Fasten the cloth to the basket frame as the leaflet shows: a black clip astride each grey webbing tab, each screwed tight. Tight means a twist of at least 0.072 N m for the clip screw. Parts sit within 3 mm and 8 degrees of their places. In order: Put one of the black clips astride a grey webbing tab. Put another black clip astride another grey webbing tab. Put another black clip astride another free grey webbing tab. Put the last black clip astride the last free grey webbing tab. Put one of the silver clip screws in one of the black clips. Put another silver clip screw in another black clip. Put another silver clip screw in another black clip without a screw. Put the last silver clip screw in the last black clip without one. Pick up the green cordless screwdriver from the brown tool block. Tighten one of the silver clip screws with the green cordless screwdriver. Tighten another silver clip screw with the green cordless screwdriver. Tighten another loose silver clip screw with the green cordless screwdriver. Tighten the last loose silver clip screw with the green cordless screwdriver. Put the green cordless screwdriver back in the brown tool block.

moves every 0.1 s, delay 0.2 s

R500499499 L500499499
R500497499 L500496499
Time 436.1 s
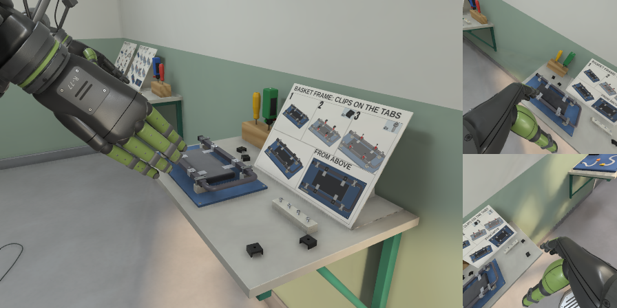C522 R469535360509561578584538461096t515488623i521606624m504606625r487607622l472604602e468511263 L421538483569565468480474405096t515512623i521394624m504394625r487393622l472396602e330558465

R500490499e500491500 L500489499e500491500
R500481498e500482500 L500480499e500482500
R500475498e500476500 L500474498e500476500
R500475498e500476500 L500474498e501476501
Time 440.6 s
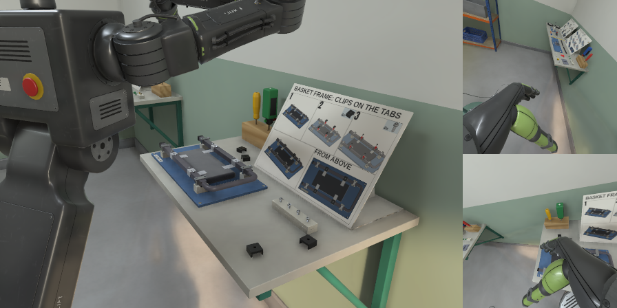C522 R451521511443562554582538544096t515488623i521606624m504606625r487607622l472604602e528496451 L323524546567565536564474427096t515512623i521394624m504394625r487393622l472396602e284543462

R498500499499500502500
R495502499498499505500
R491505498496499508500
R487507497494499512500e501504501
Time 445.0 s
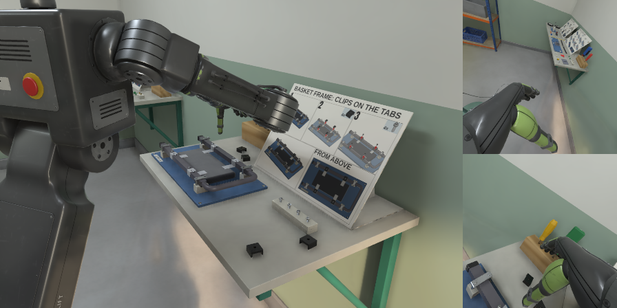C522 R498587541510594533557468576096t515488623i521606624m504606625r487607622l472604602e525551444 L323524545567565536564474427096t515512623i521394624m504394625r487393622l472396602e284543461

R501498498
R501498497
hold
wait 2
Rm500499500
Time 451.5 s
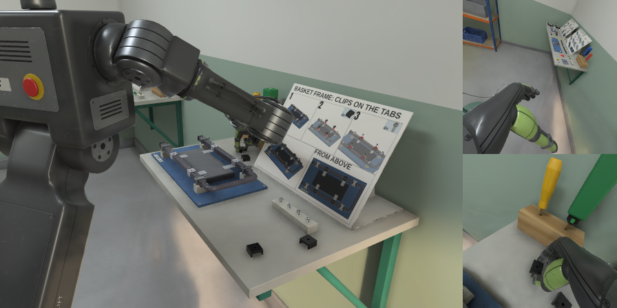C522 R510613545478594526576500565013t515528625i515568626m506543575r490540566l478539559e522558442 L324524545567565536564474427096t515512623i521394624m504394625r487393622l472396602e284543462

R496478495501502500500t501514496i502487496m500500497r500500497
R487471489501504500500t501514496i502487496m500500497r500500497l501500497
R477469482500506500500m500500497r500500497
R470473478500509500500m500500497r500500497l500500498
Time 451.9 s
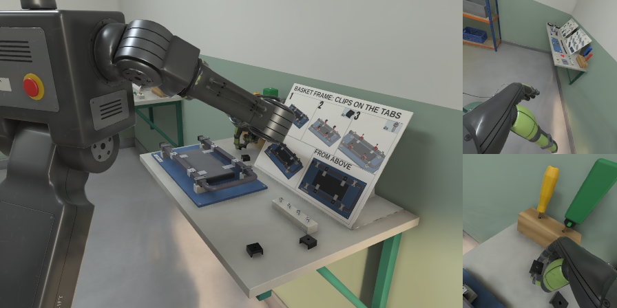C522 R509608544478594527576500565011t515528624i515566625m506544572r490540564l479540557e523557442 L324524546567565536564474427096t515512623i521394624m504394625r487393622l472396602e284543462

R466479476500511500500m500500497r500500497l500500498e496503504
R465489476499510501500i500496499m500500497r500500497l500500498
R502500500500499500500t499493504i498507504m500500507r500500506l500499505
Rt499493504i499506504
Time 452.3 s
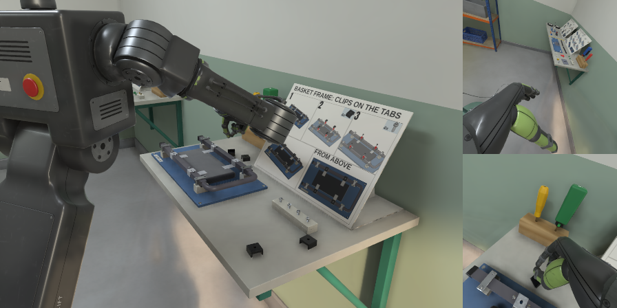C522 R495596534482594530585499553000t516541620i517554622m506544567r490540560l479540554e523558442 L323524545567565536564474427096t515512623i521394624m504394625r487393622l472396602e284543462

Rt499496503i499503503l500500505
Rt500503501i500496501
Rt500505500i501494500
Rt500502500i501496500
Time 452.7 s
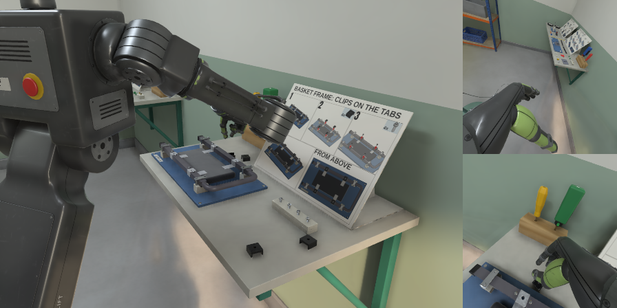C522 R498597536482594530583499555002t515535624i516559626m506543575r490540566l479539559e524557441 L324524545567565536564474427096t515512623i521394624m504394625r487393622l472396602e284543462

R501496498498495499500t500485500i499515499
R502492496496488497500t500481500i499519499
R503493494495484496500i499516499
R503498493494483495500
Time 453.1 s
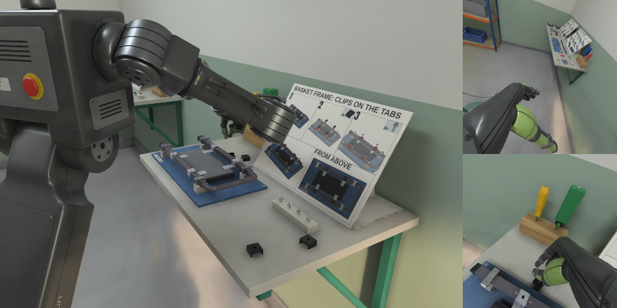C522 R497596535481595527580499560007t515531625i516563626m506544575r490540566l479539560e525555440 L323524545567565536564474427096t515512623i521394624m504394625r487393622l472396602e284543462

R502501494495483494500
R501503496495483494500
R501504497495482494500
R501503498496482494500
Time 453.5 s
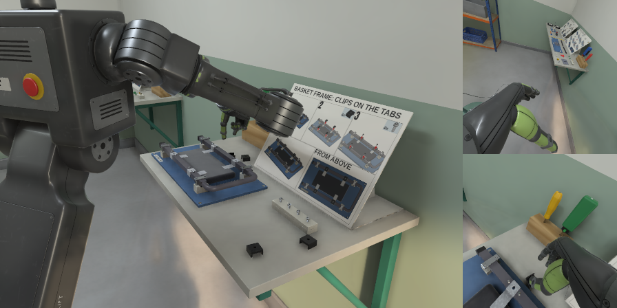C522 R498596533484598515563499578024t515520624i515574625m506544575r490540566l479539560e528551439 L324524545567565536564474427096t515512623i521394624m504394625r487393622l472396602e284543462

R501503497497483494500
R500504497497483493500
R500503498497483493500
R500503498498483493500
